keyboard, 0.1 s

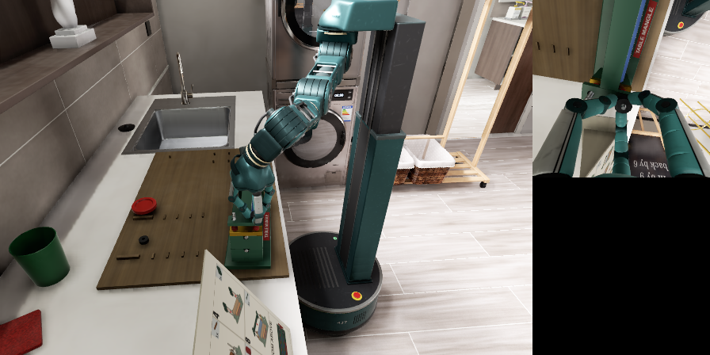R -37 496 583, 0 100 0, 96 0 -27, 18, tips 0 -15 151, 17 10 152, -15 9 151. Base. Camera 672, -1 56 83, 100 2 0

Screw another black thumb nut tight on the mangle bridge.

> x15
